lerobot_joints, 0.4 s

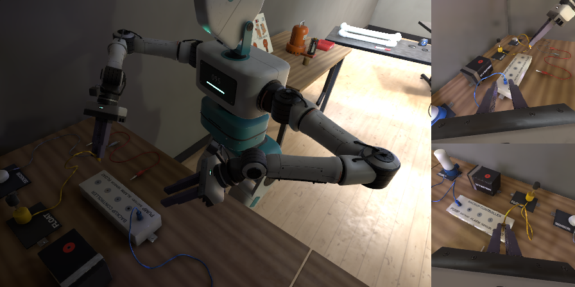R joints 98 41 -96 105 -103 54 37, 570 -75 151, 48 38 -79, 55 -83 -6, 11. L joints 79 88 -81 129 -93 34 2, 481 231 178, 63 -53 -57, -64 -76 0, 32. Torso joints 310. Base. Camera 701 661 762, -51 -58 -63, -79 61 7
{"right_j1.pos": 97.6, "right_j2.pos": 41.5, "right_j3.pos": -95.6, "right_j4.pos": 105.0, "right_j5.pos": -103.0, "right_j6.pos": 54.5, "right_j7.pos": 37.0, "right_grip.pos": 9, "left_j1.pos": 79.2, "left_j2.pos": 88.1, "left_j3.pos": -80.9, "left_j4.pos": 129.3, "left_j5.pos": -92.6, "left_j6.pos": 33.7, "left_j7.pos": 1.9, "left_grip.pos": 25, "t1.pos": 310.0, "forward.pos": 0.0, "left.pos": 0.0, "turn_left.pos": 0.0}

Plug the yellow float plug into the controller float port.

{"right_j1.pos": 87.1, "right_j2.pos": 44.3, "right_j3.pos": -96.6, "right_j4.pos": 108.7, "right_j5.pos": -128.7, "right_j6.pos": 38.7, "right_j7.pos": 45.7, "right_grip.pos": 0, "left_j1.pos": 79.2, "left_j2.pos": 88.1, "left_j3.pos": -81.0, "left_j4.pos": 129.3, "left_j5.pos": -92.7, "left_j6.pos": 33.6, "left_j7.pos": 1.9, "left_grip.pos": 25, "t1.pos": 310.4, "forward.pos": 0.0, "left.pos": 0.0, "turn_left.pos": 0.0}
